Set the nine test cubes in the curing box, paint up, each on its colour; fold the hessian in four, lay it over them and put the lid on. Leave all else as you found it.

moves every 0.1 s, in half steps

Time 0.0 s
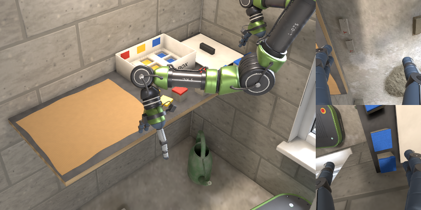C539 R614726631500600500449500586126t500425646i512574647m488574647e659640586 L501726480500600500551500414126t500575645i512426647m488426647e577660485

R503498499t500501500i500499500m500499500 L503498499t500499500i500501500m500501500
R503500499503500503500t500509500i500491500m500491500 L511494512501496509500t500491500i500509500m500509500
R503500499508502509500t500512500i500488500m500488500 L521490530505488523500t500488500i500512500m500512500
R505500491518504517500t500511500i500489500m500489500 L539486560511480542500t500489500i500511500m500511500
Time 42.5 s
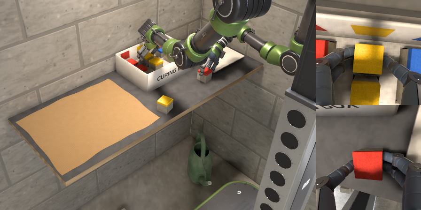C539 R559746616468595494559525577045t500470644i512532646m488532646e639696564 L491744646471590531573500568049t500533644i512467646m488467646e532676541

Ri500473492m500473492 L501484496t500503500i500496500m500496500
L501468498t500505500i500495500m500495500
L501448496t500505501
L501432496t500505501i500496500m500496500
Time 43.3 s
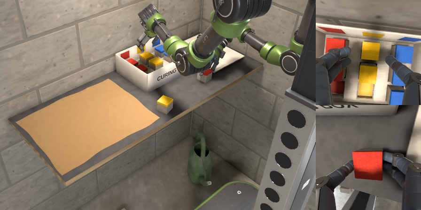C539 R559746616468595494559525577045t500470644i512532646m488532646e639696564 L492725641472591530572499569064t500541646i512460646m488460646e534680536

L528476387489490490500
R501496498 L530490373489490490500
R501476498 L533498365487488487500
R498450499 L534500364487488487500
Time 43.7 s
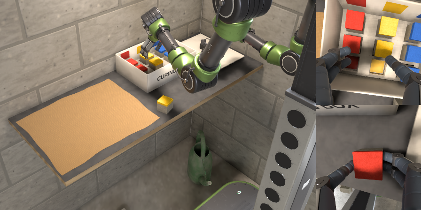C539 R559744616469595494559525577045t500470644i512532646m488532646e639696564 L498723619477595522568499574064t500541646i512460646m488460646e540688523

R482418496499502502500 L534500362487488487500
R461402491 L534500362487488487500
R435398486500504500500 L534506362487488487500
R411404482500504500500 L534512364488488485500
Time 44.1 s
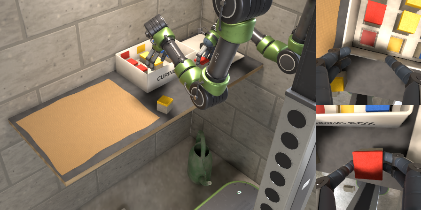C539 R552729615468595494560525576045t500470644i512532646m488532646e637696567 L503723596482597514562500578064t500541646i512460646m488460646e547694507

R395418479500506500500 L532520363488488485500
R383434477500506500500 L533526365490488486500
R376452475499508502500 L532534367490488486500
R372468473 L532538376489490488500
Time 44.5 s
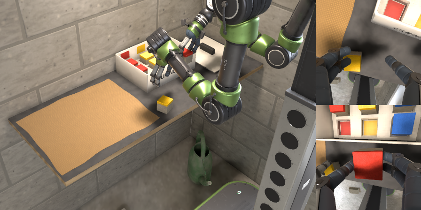C539 R531718611468595495563525573045t500470644i512532646m488532646e627695575 L509728573490599508557499582064t500541646i512460646m488460646e556696492

R370482473501506503500 L526534397491492489500
R369490475502508501500 L520526422494494492500
R369496477 L511516455
R375498477499508502500 L507508479
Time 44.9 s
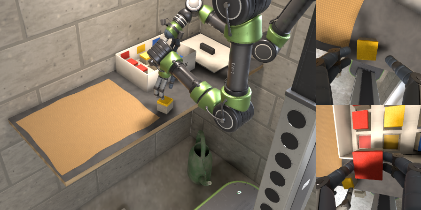C539 R508717607469595497566524571045t500470644i512532646m488532646e612691580 L512732560494600505554499584064t500541646i512460646m488460646e565696483

R394498481
R423498484
R456498492501502503500
Rt500530490
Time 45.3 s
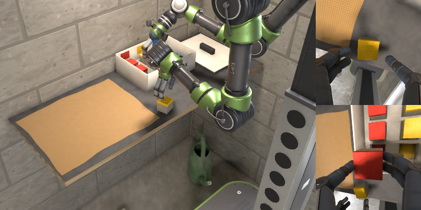C539 R495717605468595497568525569045t500470644i512532646m488532646e602686582 L512733560495600504554499584064t500541646i512460646m488460646e565696482

hold
hold
hold
hold
hold
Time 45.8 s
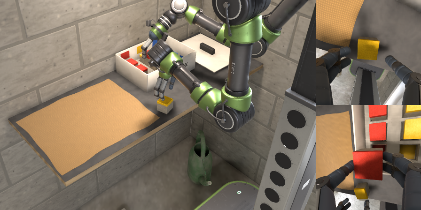C539 R495717605467594498568525569045t500470644i512532646m488532646e602686582 L512733560495600504554499584064t500541646i512460646m488460646e565696482

R508522503500502500500 L501514498
R511550506 L501530498
R511586506 L501550498497500501500
R506604502 L500560500t500496500i500504500m500504500
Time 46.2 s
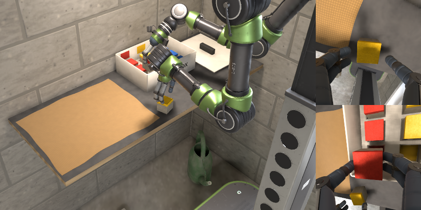C539 R496727606467595498568525569045t500470644i512532646m488532646e603687581 L512738560494600504554500584064t500541646i512460646m488460646e566696482

R503600497 L500556500t500488500i500512500m500512500
R499582496 L500544500t500488500
R499560496 L503526499t500497499i500503500m500503500
R501546498t500523493i500479494m500479494 Lt500488496i500509498m500509498
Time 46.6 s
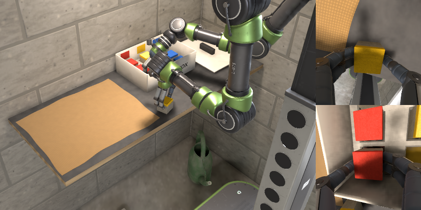C539 R495741605468595498568525569045t500470644i512532646m488532646e604687581 L512745560494600503554501584048t500533645i512468646m488468646e566696482

R503530499t500508499i500493499m500493499 Lt500475492i500518496m500518496
Rt500499500i500501500m500501500 L503498499t500468488i500525493m500525493
R503504499t500498500i500502500m500502500 L503490499
R503496499t500498500i500502500m500502500 L501478498t500468487i500526492m500526492
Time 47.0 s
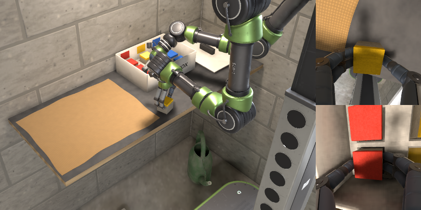C539 R495744605467595498568525569050t500467644i512534647m488534646e603687581 L512745560494600503554501584044t500530644i512469646m488469646e566696481

R503484499 L500462500t500469488
R504468499 L501448503
R506450502 L503442510
R508436503t500496500i500503500m500503500 L504442518500502500500
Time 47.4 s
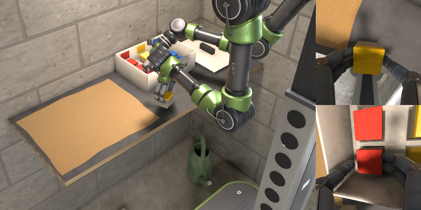C539 R496739605467594498568525569052t500466645i512535647m488535646e604688581 L512737561494600503554500584044t500530644i512469646m488469646e565696482

R512420508501506498500t500487501i500512500m500512500 L502448532500504500500
R520412515499512496500t500484501i500514500m500515500 L502454543500506500500
R535422527500522494500 L503458554500506500500
R547444537499530491500t500493500i500506500m500506500 L503460560500508500500
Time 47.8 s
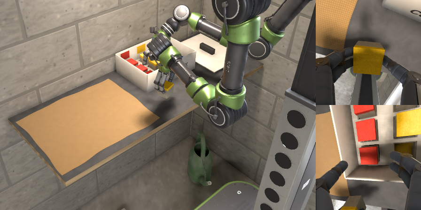C539 R499725609470595501574523563080t500451646i512548647m488549647e606688581 L512730568494600503556501583044t500530644i512469646m488469646e560696487

R557470545499538491500 L503460565500508500500
R562484548499542489500 L505460565500508500500
R565492552499544489500 L505460567500508500500
R566494550498544489500 L505462567500508500500
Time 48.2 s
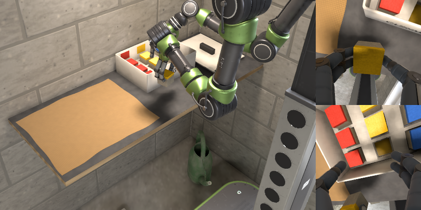C539 R510722617476597506589519542083t500449646i512549647m488550647e611691580 L512723580494600503560501580044t500530644i512469646m488469646e553696496

R565496552498544489500 L503466566502508501500
R563496551496544488500 L504470569503508499500
R565496552495544490500 L503474571503508499500
R565496552495544490500 L503478571500510500500
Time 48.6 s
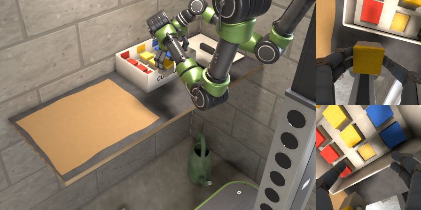C539 R521722626485598508598514517083t500449646i512549647m488550647e616692579 L513719592495600504564500577044t500530644i512469646m488469646e548694506

R565496552495544490500 L503482573500510500500
R565496552495544490500 L505486573500510500500
R565496552493544489500 L505488573502508501500
R565496552492544491500 L505492573502508501500
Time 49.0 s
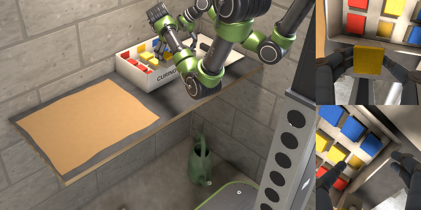C539 R532722636493599507599508491083t500449646i512549647m488550647e619693579 L513717605495600504568501573044t500530644i512469646m488469646e543691517

R564494553492544491500 L503494573502508501500
R566496554492544493500 L503496571500510500500
R564496553492544493500 L502496562500508500500
R565496552492542493500 L503496554500508500500
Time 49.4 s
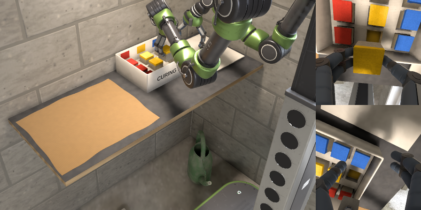C539 R543721645498600503594503465083t500449646i512549647m488550647e621693581 L513717617495600504572501569044t500530644i512469646m488469646e540687527

R557496545492538493500 L504496539
R547496537493530496500 L502496526502504501500
R529498520497520497500 L502496513
hold
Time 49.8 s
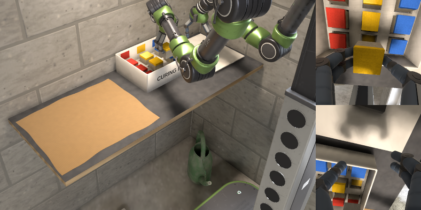C539 R551721651501600499586499450083t500449646i512549647m488550647e622693583 L513717622495600505574501568044t500530644i512469646m488469646e539684531

R504498499
R501498498500500500500
hold
L501498498
L501502498
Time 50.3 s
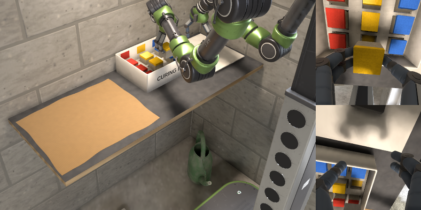C539 R551721651501600499586498449083t500449646i512549647m488550647e622693583 L513717622495600505574500568044t500530644i512469646m488469646e539684532

L501522498
L501550498
L501584498
L501606498
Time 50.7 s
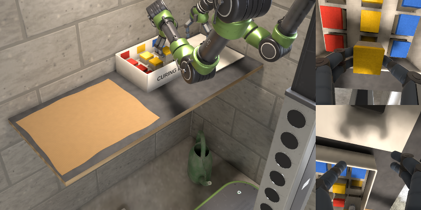C539 R551721651501600499586499449083t500449646i512549647m488550647e622693583 L513724622495600505574500568044t500530644i512469646m488469646e539685530

L501602496
L501584496
L501560498
L501546498t500477493i500520495m500520495
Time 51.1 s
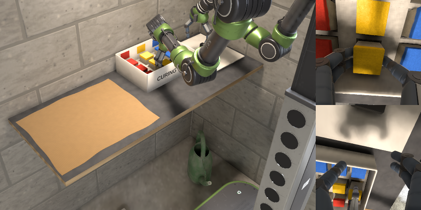C539 R551721651501600499586498449083t500449646i512549647m488550647e622693583 L513740622495600505574500568044t500530644i512469646m488469646e540686529

L501528498t500492499i500507499m500507499
L501514498t500501500i500499500m500499500
L501504496t500502500i500498500m500498500
L501498496500498500500t500502500i500497500m500497500
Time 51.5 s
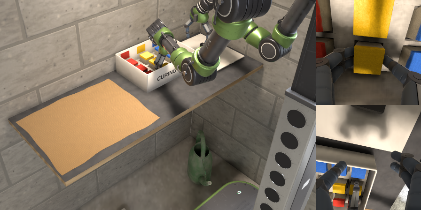C539 R551721651501600499586499449083t500449646i512549647m488550647e622693583 L513744622495600505574500568048t500533645i512468646m488468646e540686529

L501486496t500503500i500496500m500496500
L501470498t500505500i500495500m500495500
L501448498t500505500
L501430498t500504500i500497500m500497500
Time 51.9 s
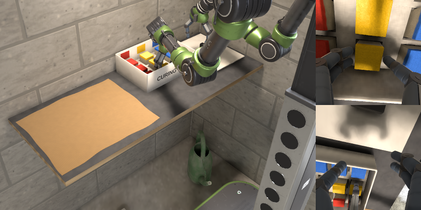C539 R551721651501600499586498449083t500449646i512549647m488550647e622693583 L513740622495600505573500568057t500537645i512463646m488463646e540686529

L497410495500498500500t500511501i500489500m500489500
L494400492500494500500t500513501i500487500m500487500
L489418488498490499500
L485448482498484499500
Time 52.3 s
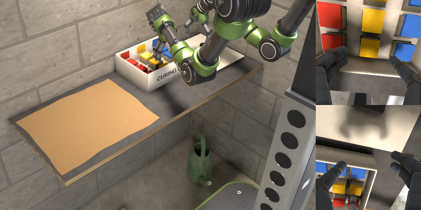C539 R551721651501600499586499449083t500449646i512549647m488550647e622693583 L512725621495600505571500570080t500549646i512452646m488452646e539685529

L479474476498478499500i500498500m500498500
L470486469498470499500
L462490462499462497500
L456492456499456497500
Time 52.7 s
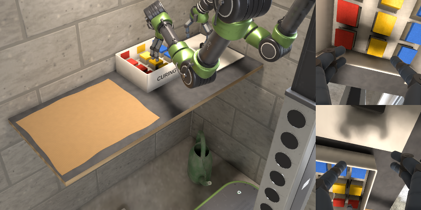C539 R551721651501600499586498449083t500449646i512549647m488550647e622693583 L508722617495600503559501581084t500551646i512450646m488450646e539687526

L453494450499454497500
L452496448498452499500
L452498450498452499500
L452498450498452499500
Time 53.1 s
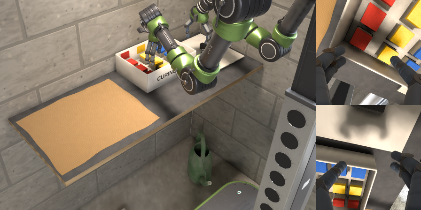C539 R551721651501600499586499449083t500449646i512549647m488550647e622693583 L499721608496600501534501594084t500551646i512450646m488450646e539689520

L452498450499452497500
L452498450499452497500
L452498450501450498500
L452500450501450498500
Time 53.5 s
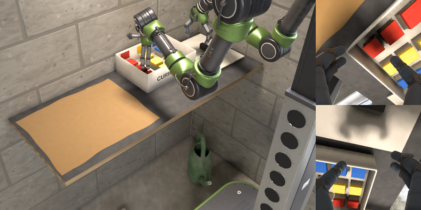C539 R551721651501600499586498449083t500449646i512549647m488550647e622693583 L491721600498600499506501600084t500551646i512450646m488450646e539691516

L453500450501452498500
L453498450498452499500
L455498451498454499500
L457498454498456499500
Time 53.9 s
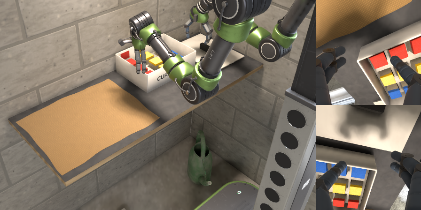C539 R551721651501600499586499449083t500449646i512549647m488550647e622693583 L483721591499600499477501597084t500551646i512450646m488450646e540692512

L466500463501466498500
L475498475501476498500
L488498485500486500500
hold
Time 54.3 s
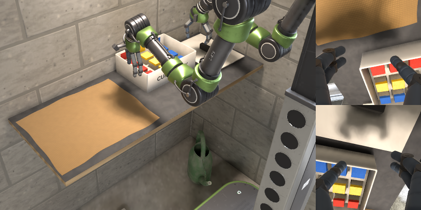C539 R551721651501600499586498449083t500449646i512549647m488550647e622693583 L478721586501600499460502592084t500551646i512450646m488450646e539692510

hold
hold
hold
B500504500
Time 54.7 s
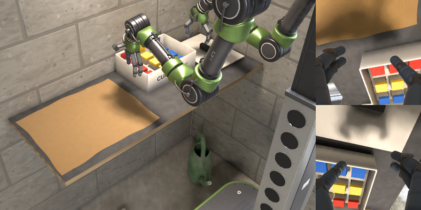C539 R551721651501600499586499449083t500449646i512549647m488550647e622693583 L478721586501600499460502591084t500551646i512450646m488450646e540692510

B500512500
B500522500
B500531500
B500539500
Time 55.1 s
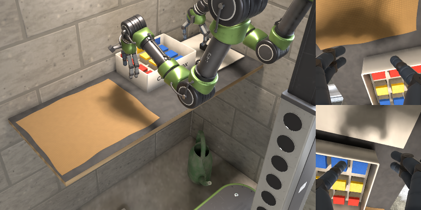C539 R545721646501600499586499449083t500449646i512549647m488550647e616693578 L472721582500600498460502592084t500551646i512450646m488450646e534692505

B500546500
B501553500
B501558500
B500563500
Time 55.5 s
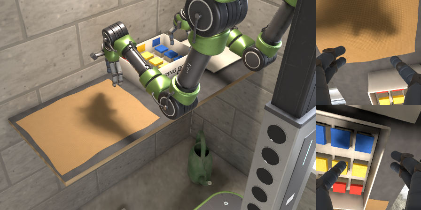C539 R529721632501600499586499449083t500449646i512549647m488550647e600693563 L456721567500600498460502592084t500551646i512450646m488450646e518692490

B500566500
B500569500
B501570500
B500570500
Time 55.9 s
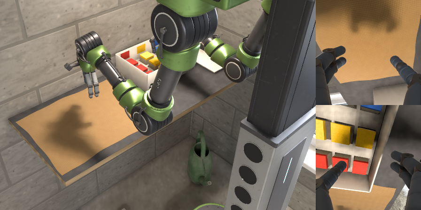C539 R508721612501600499586499449083t500449646i512549647m488550647e579693544 L435721547500600499460502592084t500551646i512450646m488450646e497692471

B500568500
B500566499
B501562499
B501558500
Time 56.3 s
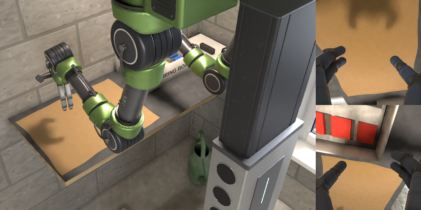C539 R487721593501600499586498449083t500449646i512549647m488550647e558693525 L414721529501600499460501592084t500551646i512450646m488450646e476692453

B500552501
B500546500
B500538500
B500530500
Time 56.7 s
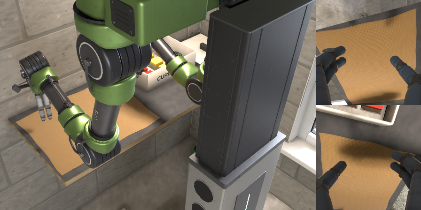C539 R472721580502600499586498449083t500449646i512549647m488550647e543693512 L399721515501600499460501592084t500551646i512450646m488450646e461692439

B500521500
B500512500
hold
hold
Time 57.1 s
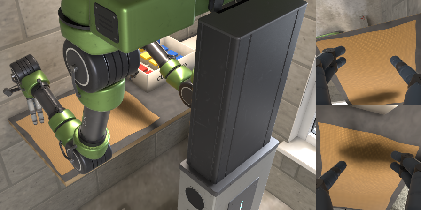C539 R467721576501600499586498449083t500449646i512549647m488550647e539693508 L394721511501600499460502592084t500551646i512450646m488450646e457692435

hold
hold
hold
hold
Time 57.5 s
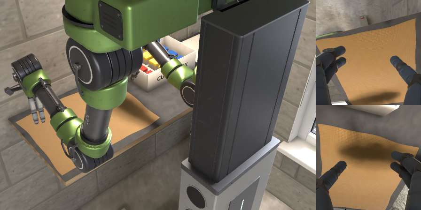C539 R468721577501600499586499449083t500449646i512549647m488550647e539693508 L395721512500600498460502592084t500551646i512450646m488450646e457692435

R499518497 L501518496
R498542499 L503542499
R498574499500498500500 L503574497500498500500
R496592501 L501594496
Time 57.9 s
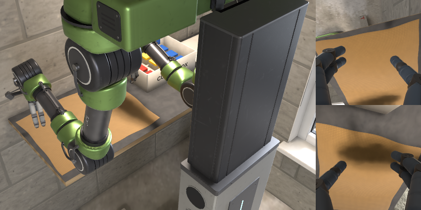C539 R467727576501600499586498449083t500449646i512549647m488550647e540693507 L395727511501600498460502591084t500551646i512450646m488450646e458693434

R496600501 L502600494
R496594499502498501500 L501596496502498501500
R497582497 L501584496
R499570497 L501572496
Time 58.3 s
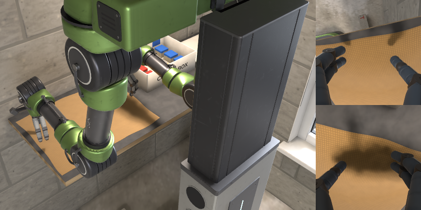C539 R467744577502600499587498450083t500449646i512549647m488550647e541693506 L395744511501600499458502591084t500551646i512450646m488450646e460693432

R501558498 L501556498
R503546499 L503546499
R503530499 L503528499
hold
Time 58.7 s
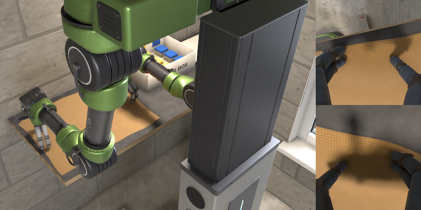C539 R467752577501600500587499450083t500449646i512550647m488550647e541694505 L395752511501600499458501591084t500550646i512450646m488450646e460694431

hold
L501506498
hold
Rt500504500i500496500m500496500 Lt500496500i500505500m500505500
Rt500505500i500495500m500495500 Lt500495500i500506500
Lm500506500
Rt500505500i500495500m500495500 Lt500499500i500506500
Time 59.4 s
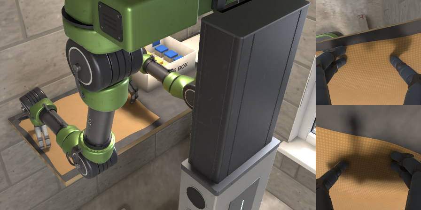C539 R467752577501600500587499450079t500452645i512549646m488548646e541693506 L395752511500600499458501591082t500550645i512452646m488452646e460694432

Rt500505500i500495500m500495500 Lm500506500
Rt500505500i500494500m500495500 Li500506500
Rt500506500i500499500m500495500 Li500506501m500506501
Rm500494500 Li500506501m500506501
Rt500506500 Li500506501
Rm500499500 Lt500499500
Rt500505500
Rt500505500 Li500501500
Rt500505500
Rt500505500 Lt500486500i500510500m500510500
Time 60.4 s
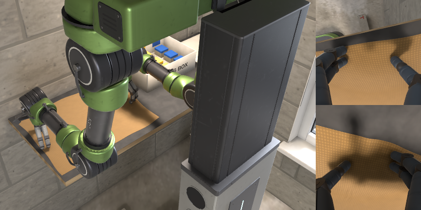C539 R466752577501600500587499451073t500458645i512549646m488547646e541693506 L395752511501600499458501591081t500551645i512453646m488453647e460693432

Rt500505500 Lt500472497i500521498m500520498
Rt500505500 Lt500462493i500530496m500530496
Rt500505500 Lt500465490i500529494m500530494
Rt500512498i500489500m500489500 Lt500473490i500528493m500529493
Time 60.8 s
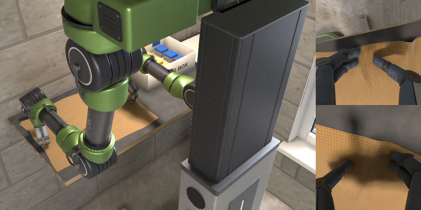C539 R466752577501600500587499450071t500460645i512549646m488547646e541694506 L395753511501600499458501591016t500513638i512481642m488479643e460694432

Rt500525495i500479499m500479499 Lt500482493i500522494m500525493
Rt500534489i500469496m500469496 Lt500513509i500492505m500493505
R500502500t500529489i500469495m500468494 Lt500514511i500492507m500492507
Rt500522491i500474494m500472493 Lt500511509i500493506m500493506
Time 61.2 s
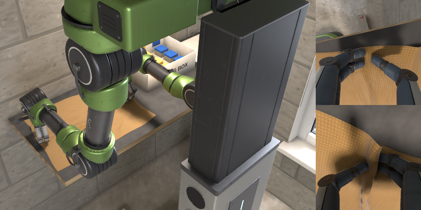C539 R467753577501600500587498450007t500494635i512519643m488519642e541694506 L395753511500600499458501591011t500514643i512486644m488486644e460694432

Rt500514496i500481495m500480495 Lm500499503
Rt500510499i500486497m500486497 L501498498t500500502i500501502m500501502
Rt500509499i500488497m500488497 L501500498t500498501i500502501m500502501
Rt500511497i500487496m500487496 Lt500497501i500503501m500503501
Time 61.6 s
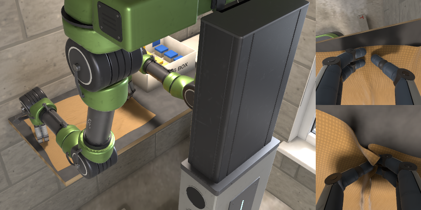C539 R466753577501600500587499450000t500500636i512512643m488512643e541694506 L395752511501600499458501591008t500513645i512488646m488488646e460694432

Rt500512495i500485495m500485494 Lt500496500i500504500m500504500
Rt500513494i500484494m500483493 Lt500496500m500505500
Rt500513493i500483493 Lt500495500i500505500m500505500
Rt500514492m500482492 L500506500i500505500m500501500
